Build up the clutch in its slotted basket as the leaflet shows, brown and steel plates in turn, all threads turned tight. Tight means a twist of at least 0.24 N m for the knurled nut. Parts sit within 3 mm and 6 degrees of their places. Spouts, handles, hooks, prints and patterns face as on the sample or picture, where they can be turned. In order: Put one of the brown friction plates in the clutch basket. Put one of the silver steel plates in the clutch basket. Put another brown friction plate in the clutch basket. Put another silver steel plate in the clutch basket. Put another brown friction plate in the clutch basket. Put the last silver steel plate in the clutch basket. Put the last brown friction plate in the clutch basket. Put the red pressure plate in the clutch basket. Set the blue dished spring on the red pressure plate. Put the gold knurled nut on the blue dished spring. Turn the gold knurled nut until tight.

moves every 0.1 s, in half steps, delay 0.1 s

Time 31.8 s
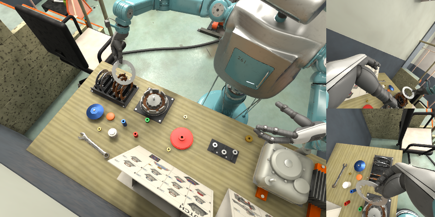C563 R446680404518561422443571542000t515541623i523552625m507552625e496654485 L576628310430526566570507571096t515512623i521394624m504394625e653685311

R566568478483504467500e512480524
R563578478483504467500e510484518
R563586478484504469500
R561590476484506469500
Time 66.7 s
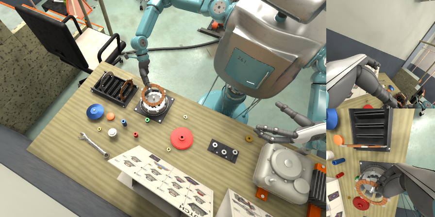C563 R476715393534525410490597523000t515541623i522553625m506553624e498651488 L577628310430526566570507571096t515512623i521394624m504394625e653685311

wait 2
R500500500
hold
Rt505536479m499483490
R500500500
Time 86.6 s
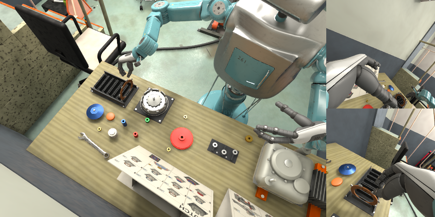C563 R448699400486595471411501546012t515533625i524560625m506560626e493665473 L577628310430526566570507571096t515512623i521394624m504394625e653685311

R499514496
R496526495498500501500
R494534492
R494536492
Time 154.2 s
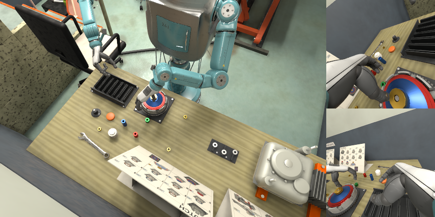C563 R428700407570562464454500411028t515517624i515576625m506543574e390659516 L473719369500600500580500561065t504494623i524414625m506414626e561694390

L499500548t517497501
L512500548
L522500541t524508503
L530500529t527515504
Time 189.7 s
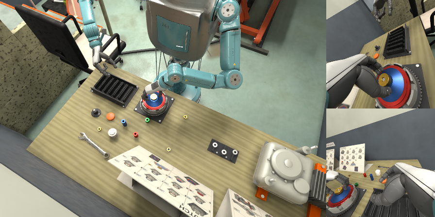C563 R428700407570562464454500411028t515517624i515576625m506543574e390659516 L483719378500600500597500524051t515486624i524420625m506420625e577689385

L500502500t500498500i500503500m500503500
Lt500496500i500505500m500505500
Lt500496500i500505500m500505500
Lt500496500i500505500m500505500
Lt499496500i500505500m500505500
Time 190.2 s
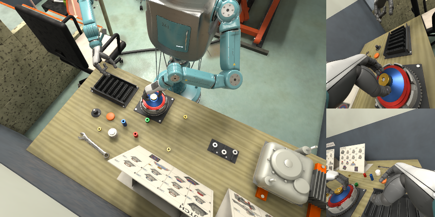C563 R428700407570562464454500411028t515517624i515576625m506543574e390659516 L483719378500600500597500525043t516483624i524424626m506425625e576690386

Li500505500m500505500
Lt500501500i500505500m500505500
Li500505500m500505500
Li500505500m500505500
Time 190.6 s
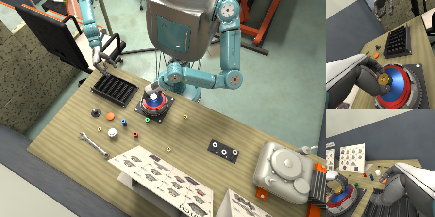C563 R428700407570562464454500411028t515517624i515576625m506543574e390659516 L483719378500600500597500525035t515481624i524431626m506431625e577690386

Li500506500m500505500
Lt500492499i499504499m500504498
Lt502475494i498511496m499510495
Lt503461487i497518493m499517491
Lt504459485i497520492m499519491
Lt504459484i497522492m499520491
hold
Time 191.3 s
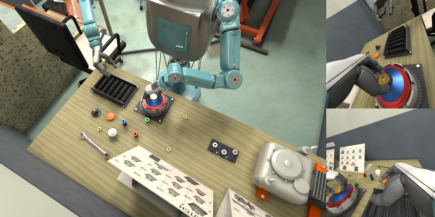C563 R428700407570562464454500411028t515517624i515576625m506543574e390659516 L483719378500600500597500525029t515479624i524435625m506435625e576690386

L500500500500502500500
L500500500500516500500
L500500500500530500500
L500500500500538500500
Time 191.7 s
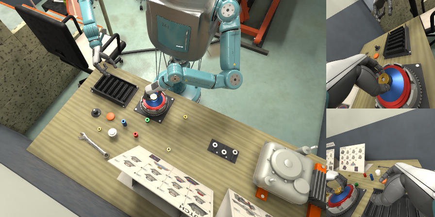C563 R428700407570562464454500411028t515517624i515576625m506543574e390659516 L483719378500600500598500521028t515478624i524434625m504436625e577689385

L500500500500538500500t502463487i497521493m502516493
L501500502500538500500t500460484i497523491m502517492
L500500503500538500500t497460484i497524491
L500500506500526500500
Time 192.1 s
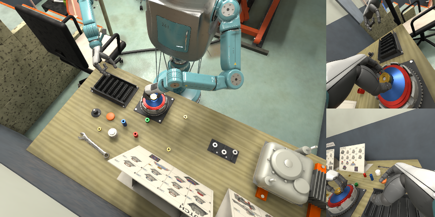C563 R428700407570562464454500411028t515517624i515576625m506543574e390659516 L483719378500600500600500495027t522478624i523433626m506437625e576686383

Lt494460484
hold
Lt492460484m499515493
hold
L502500509502510499500
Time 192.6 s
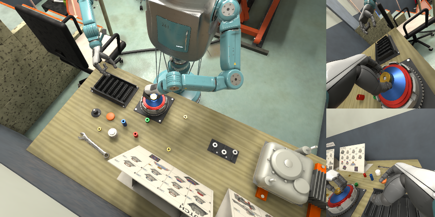C563 R428700407570562464454500411028t515517624i515576625m506543574e390659516 L483719377500600500599500485027t522478624i523433626m506439625e575685383

L502500506502520499500t491460483
L502500506500522500500
L501500507500514500500t490461483i498525490
hold
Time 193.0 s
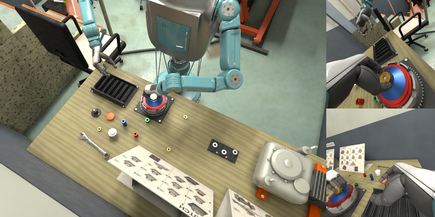C563 R428700407570562464454500411028t515517624i515576625m506543574e390659516 L483719377499600500597501476026t522477624i522433626m505439625e575685382

L501500507502506499500t488461484i499526490
hold
hold
Lt492469490i496519494m500511495
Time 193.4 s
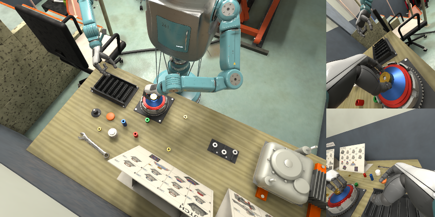C563 R428700407570562464454500411028t515517624i515576625m506543574e390659516 L483719378499600500597501475026t522477624i526433626m505439625e574685382

Lt496489498i497506499m501504499
Lt500501500i499499500m501500500
Lt500501500i499499500m501499500
Lt500502500i499498500m500498500
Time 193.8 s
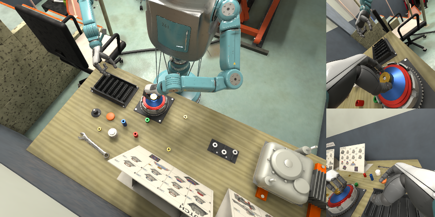C563 R428700407570562464454500411028t515517624i515576625m506543574e390659516 L483719378499600500597501474029t523479624i525431626m505438625e574685382

Lt499502500i499498500m500498500
Lt498504499i500495499m500493499
Lt496507500i500491499m501485499
L501500502t495506500i500491499m502481499
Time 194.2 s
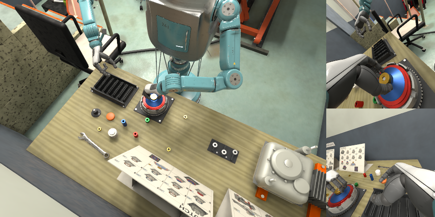C563 R428700407570562464454500411028t515517624i515576625m506543574e390659516 L483719378499600500596501473037t522482624i524427626m505432625e574685382

Lt495503500i500494500m501489500
Lm501497501
Lt498500500m500502501
hold
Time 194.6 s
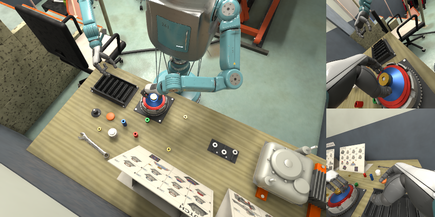C563 R428700407570562464454500411028t515517624i515576625m506543574e390659516 L483719378500600500596501473052t516486624i524420626m506419625e574685382

hold
L500494500
L500484500
L504472499500498500500
L509462498500494503500t499503500i500497500m500497500
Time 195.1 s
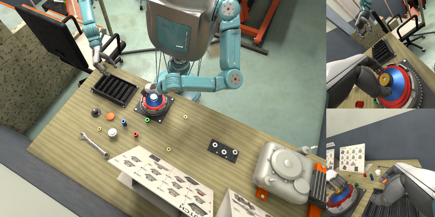C563 R428700407570562464454500411028t515517624i515576625m506543574e390659516 L483718378500600500596501473052t516487624i524420626m506420625e574684382

L523460496501486510500t499508500i500492500m500491500
L536462496500478516500t500513500i500487500m500486500
L547466494500474518500t500517500i500484500m500483500e580494511
L552468493500472521500t500517499i500484499m500483500
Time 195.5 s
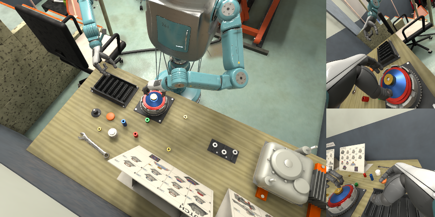C563 R428700407570562464454500411028t515517624i515576625m506543574e390659516 L487710378493600500598507482067t515494624i524412626m506412626e581683382

L552470493501470523500t500513499i500489499m500488500
R500500500 L553470494503468521500i500494499
L552470493503470521500
L547472494501472520500
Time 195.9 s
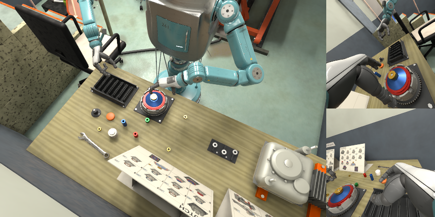C563 R428700407570562464454500411028t515517624i515576625m506543574e390659516 L498703376478597497597522504096t515512623i524395625m506395626e600681387

L536480496500478516500
L523488499501486510500
L512494498
hold
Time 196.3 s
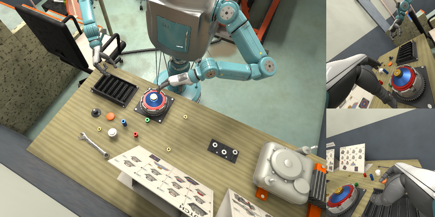C563 R428700407570562464454500411028t515517624i515576625m506543574e390659516 L505698375467594493592534520096t515512623i524394624m506394626e612678393

hold
hold
hold
hold
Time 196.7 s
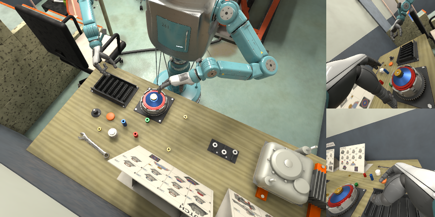C563 R428700407570562464454500411028t515517624i515576625m506543574e390659516 L505698375467594493592534520096t515512623i524394624m506394626e613677393

hold
hold
hold
hold
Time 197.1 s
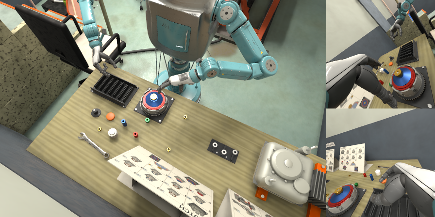C563 R428700407570562464454500411028t515517624i515576625m506543574e390659516 L505698375467594493592534520096t515512623i524394624m506394626e613677393

done
